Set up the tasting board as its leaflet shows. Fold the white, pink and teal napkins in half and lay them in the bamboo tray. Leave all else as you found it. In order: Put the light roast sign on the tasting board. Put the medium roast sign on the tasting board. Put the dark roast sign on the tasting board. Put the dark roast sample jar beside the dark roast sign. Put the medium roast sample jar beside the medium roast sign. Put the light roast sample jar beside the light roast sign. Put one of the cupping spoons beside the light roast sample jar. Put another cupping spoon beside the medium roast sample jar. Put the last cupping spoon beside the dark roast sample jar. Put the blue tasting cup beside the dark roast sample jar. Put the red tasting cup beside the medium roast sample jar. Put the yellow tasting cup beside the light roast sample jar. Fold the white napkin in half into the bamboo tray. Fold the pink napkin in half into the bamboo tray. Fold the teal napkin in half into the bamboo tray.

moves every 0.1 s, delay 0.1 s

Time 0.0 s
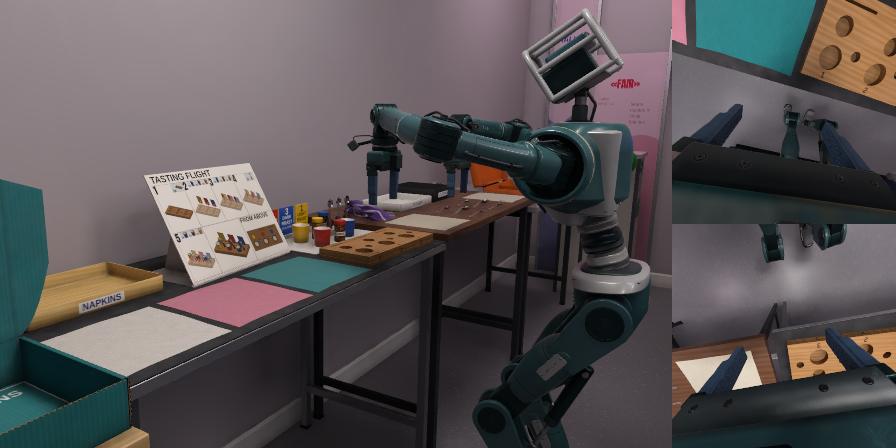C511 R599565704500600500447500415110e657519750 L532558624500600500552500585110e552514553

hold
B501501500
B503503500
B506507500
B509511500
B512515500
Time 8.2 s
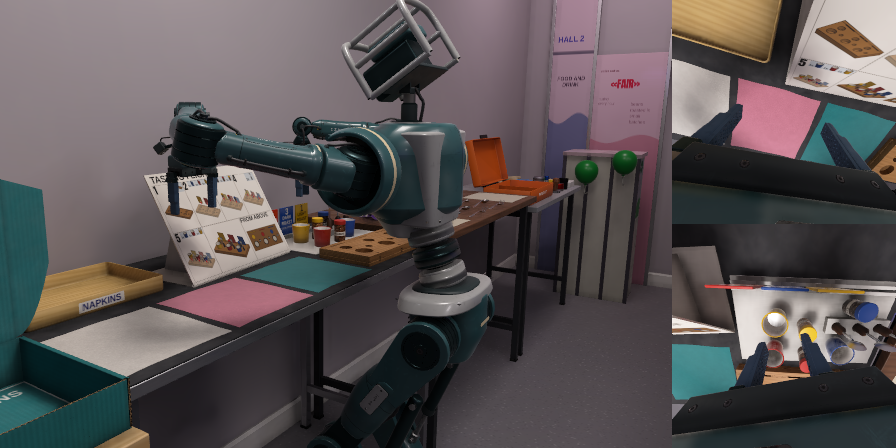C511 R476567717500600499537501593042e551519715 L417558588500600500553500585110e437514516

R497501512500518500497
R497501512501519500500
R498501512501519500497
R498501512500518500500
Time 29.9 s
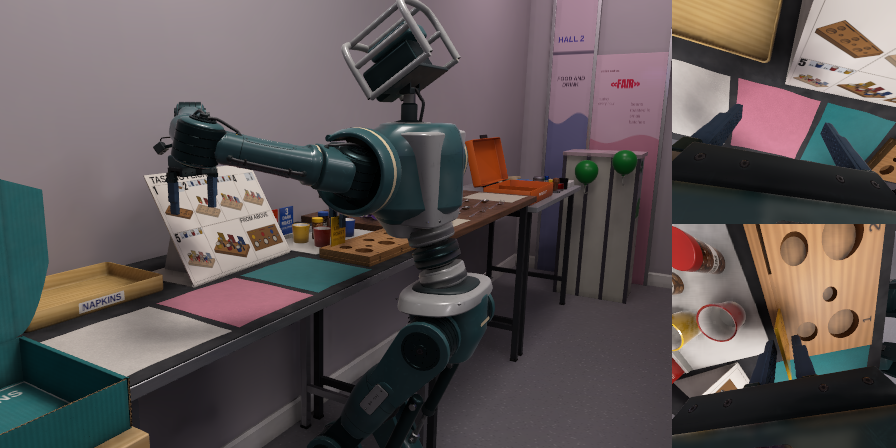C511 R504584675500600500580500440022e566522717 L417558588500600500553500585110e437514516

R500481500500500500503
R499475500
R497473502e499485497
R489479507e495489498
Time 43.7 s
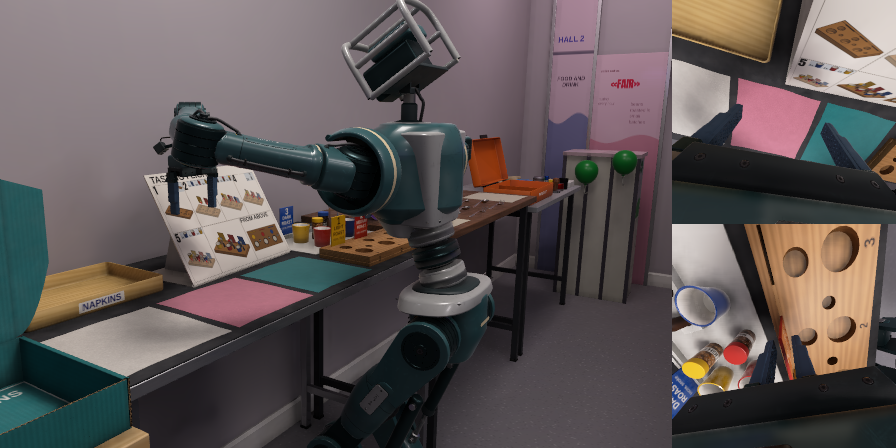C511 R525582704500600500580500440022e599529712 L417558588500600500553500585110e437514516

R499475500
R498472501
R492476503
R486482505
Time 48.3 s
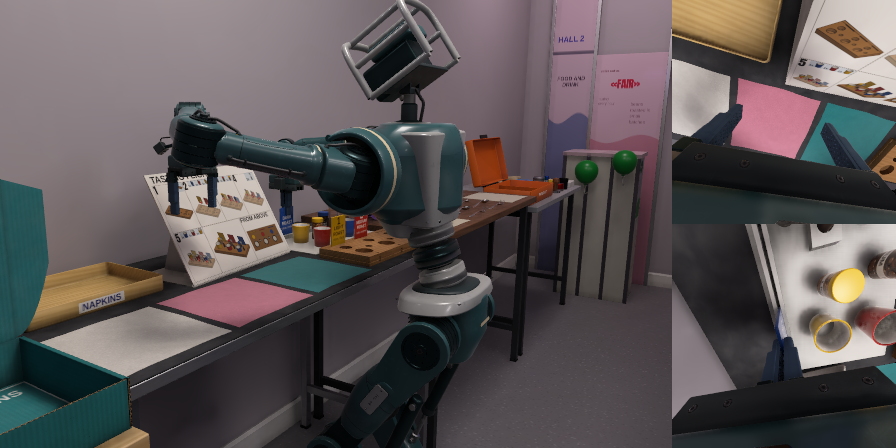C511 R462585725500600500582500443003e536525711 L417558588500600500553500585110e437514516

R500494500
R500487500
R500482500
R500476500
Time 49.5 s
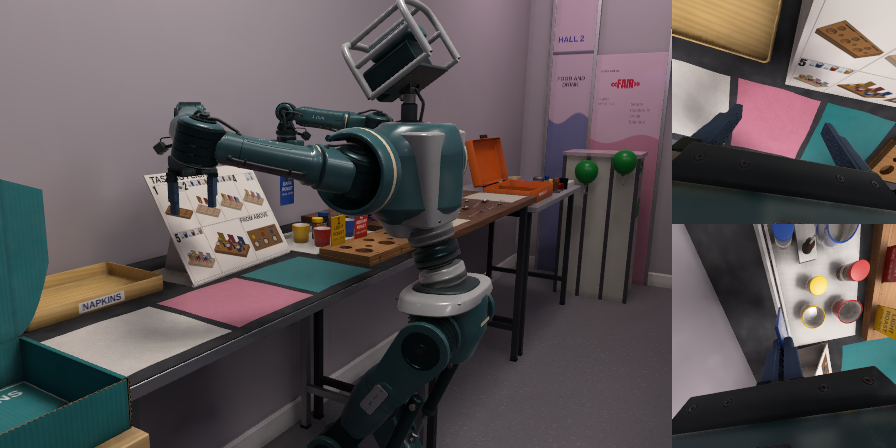C511 R464555725500600500582500443003e536513708 L417558588500600500553500585110e437514516

R522489497500501500500e524492508
R528495496
R531498495
R532500496
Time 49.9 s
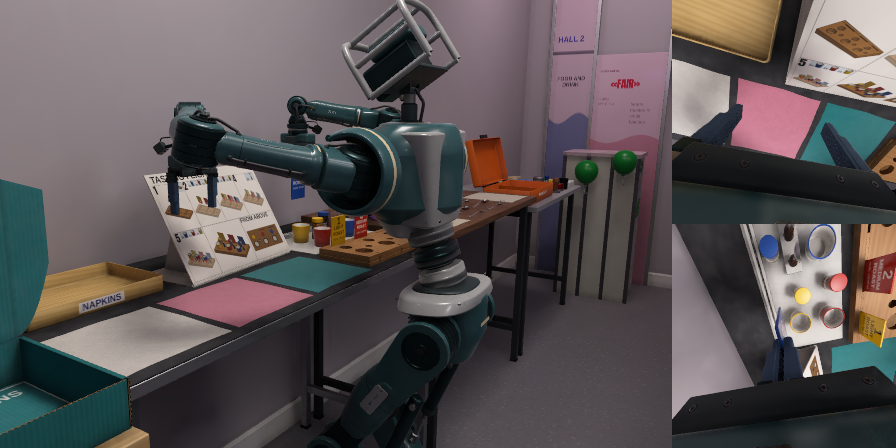C511 R474551723499600500582501443003e545510711 L417558588500600500553500585110e437514516

R532500496500501499500
R532500495
R532500495
R532501496
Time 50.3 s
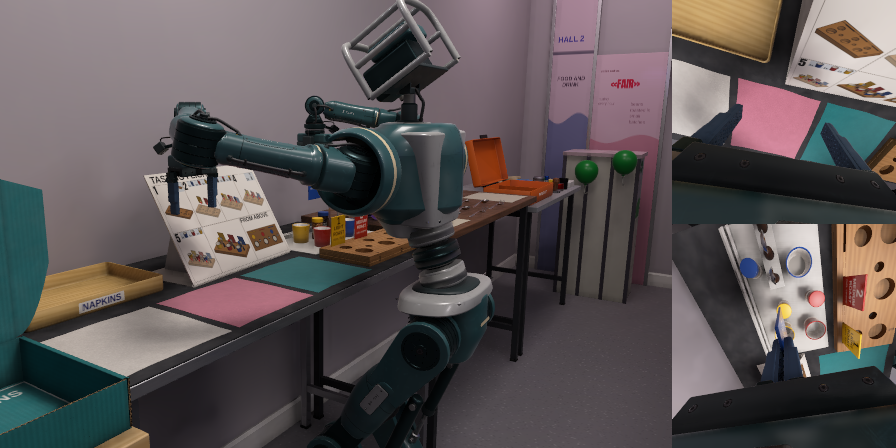C511 R488551721500600500581501442003e559511715 L417558588500600500553500585110e437514516

R532502497
R532502499500501500500
R531503501
R531505504
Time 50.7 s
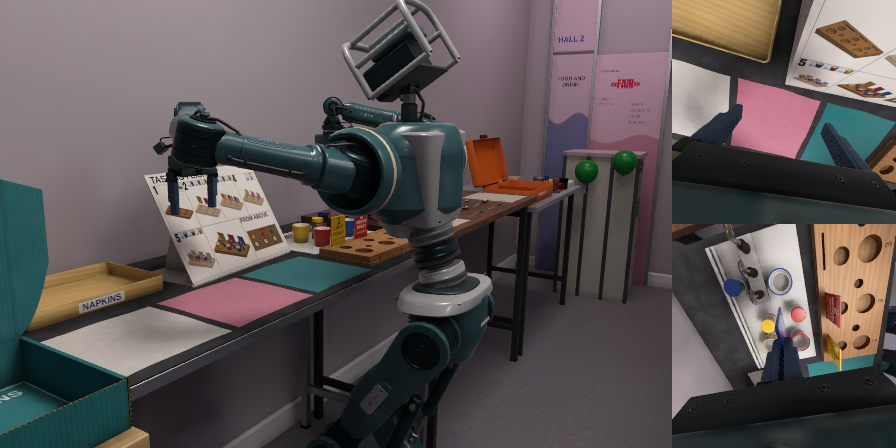C511 R502552720499600501581501441003e573515716 L417558588500600500553500585110e437514516

R531507505
R531508505499501499500
R531507506
R530507506
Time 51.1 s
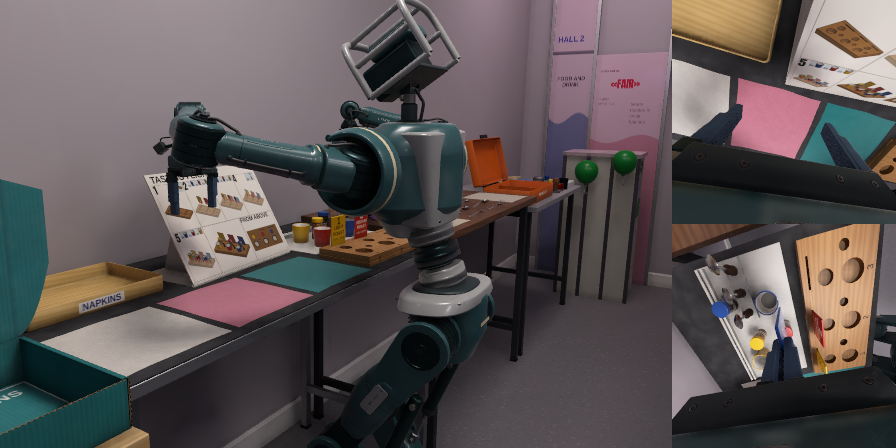C511 R516555722500600500580500440003e586520715 L417558588500600500553500585110e437514516

R530507505
R531507505
R531507506
R529509506500501500500
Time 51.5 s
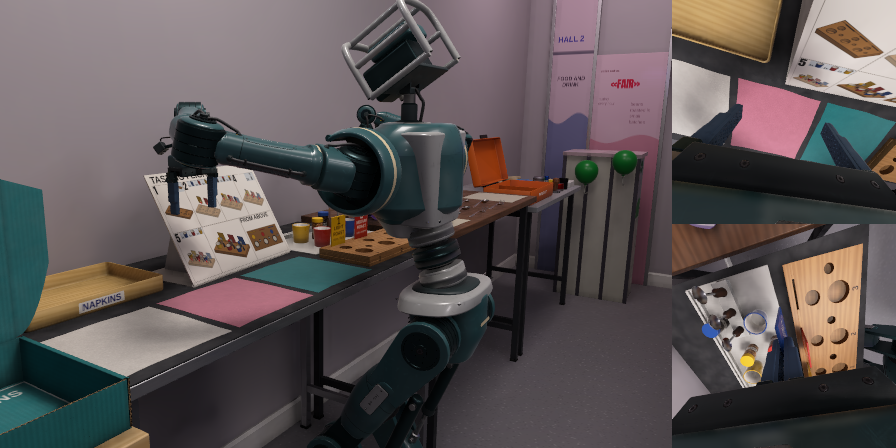C511 R529558724500600500580500440003e598525712 L417558588500600500553500585110e437514516

R526511505
R521515504
R515520502
R508525501
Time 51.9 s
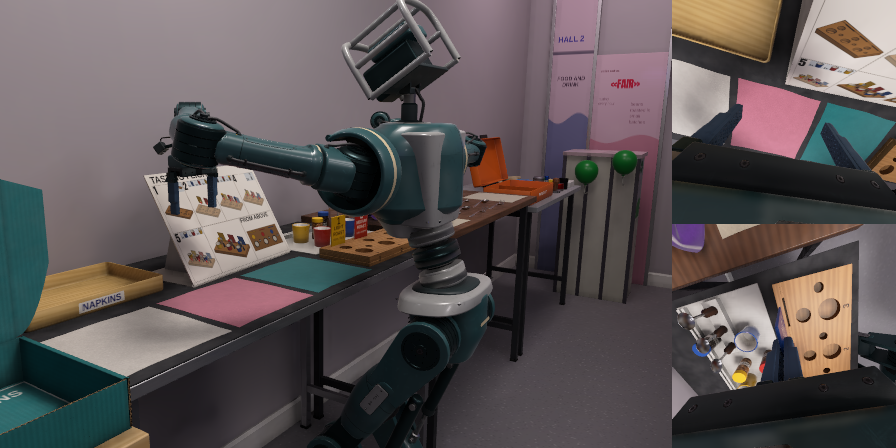C511 R540564726500600500580500439003e608531707 L417558588500600500553500585110e437514516

R503527501
R501525500
R500520500
R500514500
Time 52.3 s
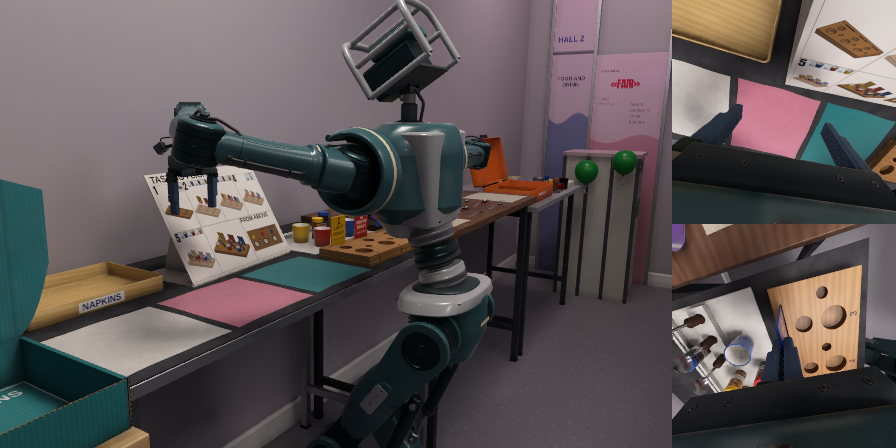C511 R541575726500600500580500440003e612533705 L417558588500600500553500585110e437514516

R500508500
hold
R500501500
hold
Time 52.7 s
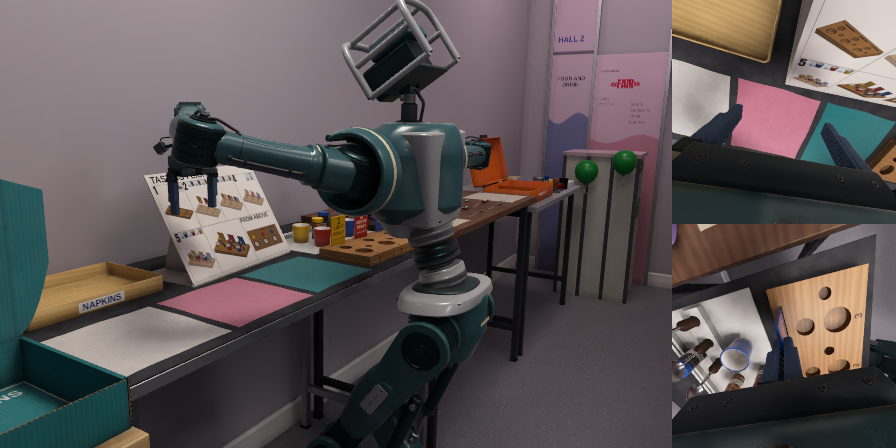C511 R541578726500600500580500440003e612533704 L417558588500600500553500585110e437514516

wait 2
R500500499
hold
R500501499
R500502499
R500503500
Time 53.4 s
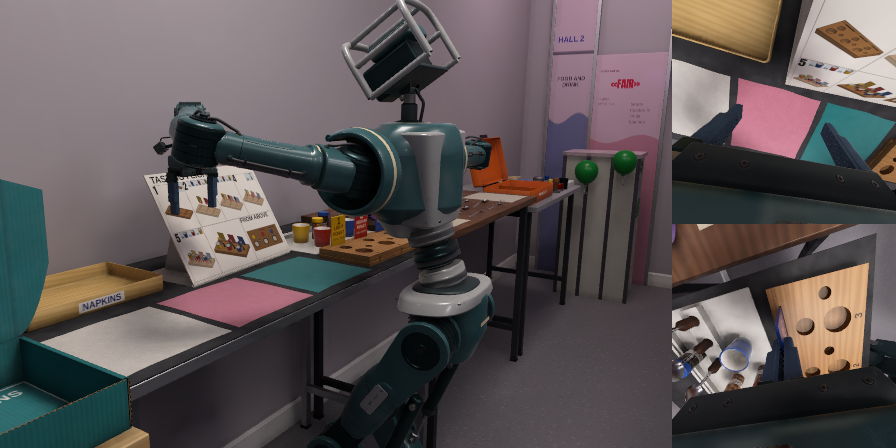C511 R541579726500600500580500440003e612533704 L417558588500600500553500585110e437514516

R500504500
R500503500
R500502500
hold
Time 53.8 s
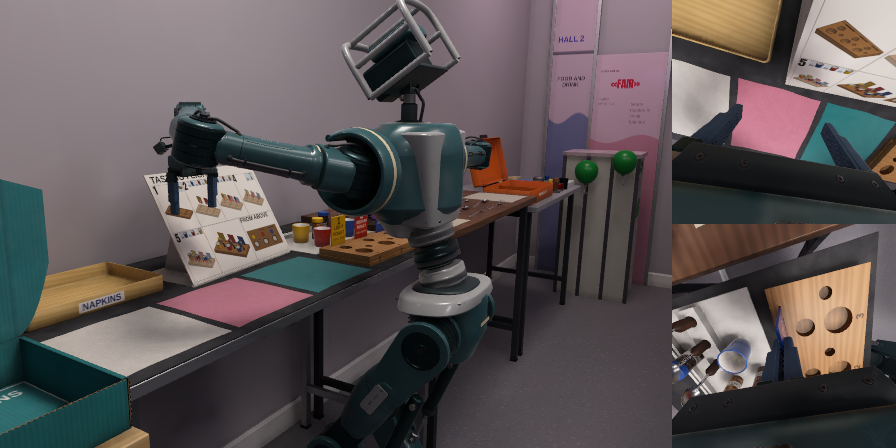C511 R541580726500600500580500440003e613533704 L417558588500600500553500585110e437514516

hold
R500500500
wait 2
R500501500
R500502500
R500504500
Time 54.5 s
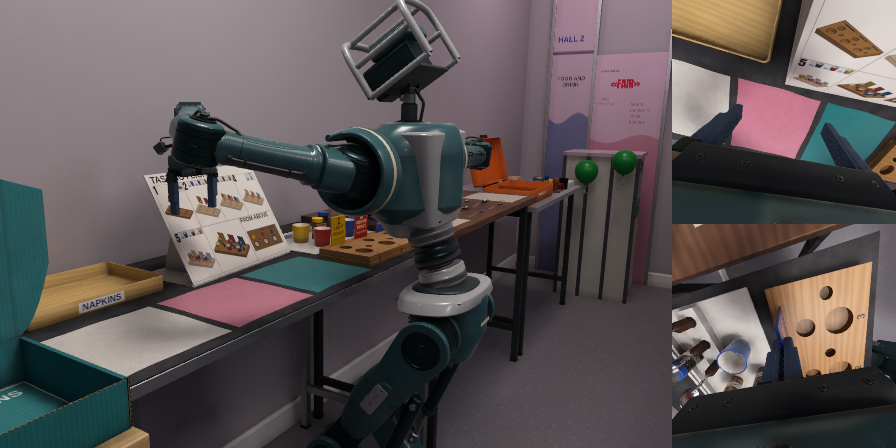C511 R541581726500600500580500440003e613533704 L417558588500600500553500585110e437514516

R500505500
R500505500
R500505500
R500504500
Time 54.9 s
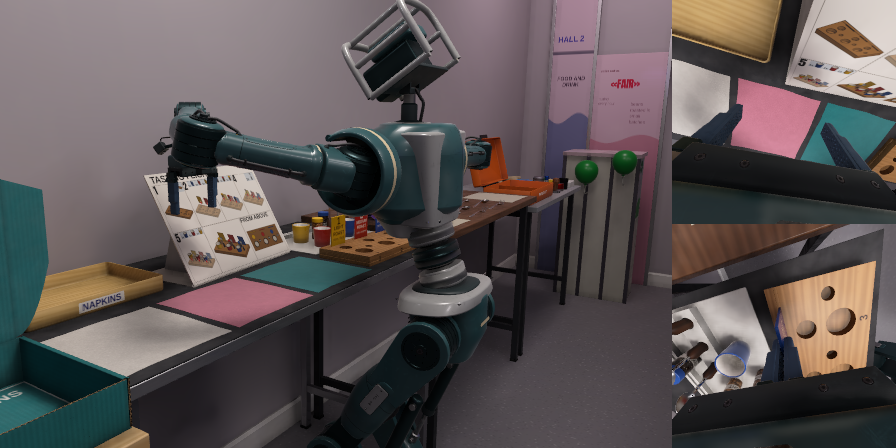C511 R541583726500600500580500440003e613533704 L417558588500600500553500585110e437514516

R500502500
R500502500
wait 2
R500502500500500500519
hold
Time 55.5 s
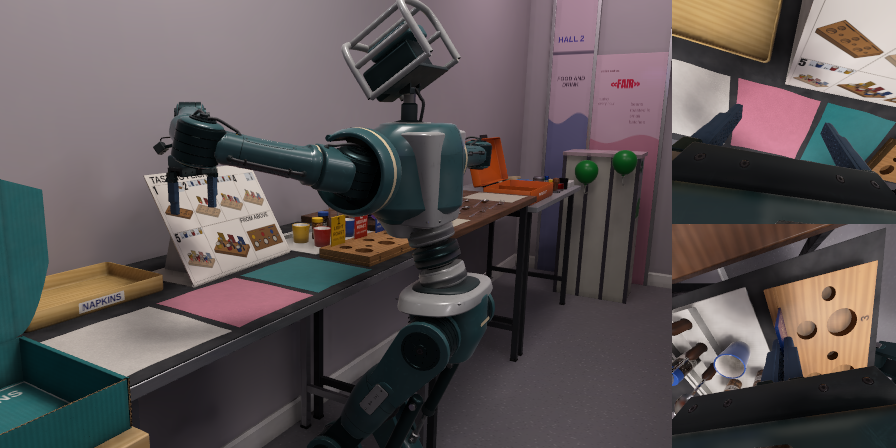C511 R541583726500600500580500440004e613533704 L417558588500600500553500585110e437514516

hold
hold
hold
hold
